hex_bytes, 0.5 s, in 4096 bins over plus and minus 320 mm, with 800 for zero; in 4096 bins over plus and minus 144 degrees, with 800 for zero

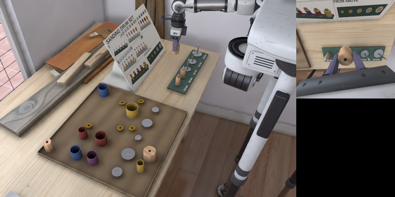R 148 785 1177, 0 100 0, 25 0 97, 41. Base. Camera 952, 1 70 71, 100 -1 0

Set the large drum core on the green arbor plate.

61DA178A4800800800B83800800800
